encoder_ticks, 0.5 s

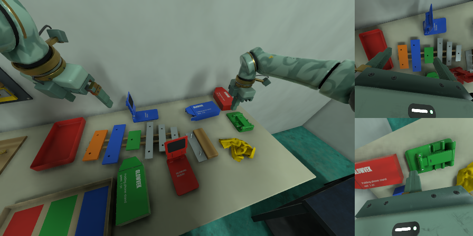R joints 114 32 -106 65 -110 100 -100, 647 -263 875, 0 -2 -100, -98 -19 1, 0. L joints 129 61 -89 124 129 -114 91, 493 265 1027, 37 2 -93, -14 -99 -8, 110. Torso joints 203. Base. Camera 210 1 1238, 71 1 -71, 1 -100 0
3340,2414,837,2793,796,3188,908,0,3511,2746,1036,3455,3518,752,3083,110,203,0,0,2048

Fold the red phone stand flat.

3424,2398,874,3032,796,3286,1193,0,3510,2746,1036,3455,3517,753,3082,110,203,0,0,2048
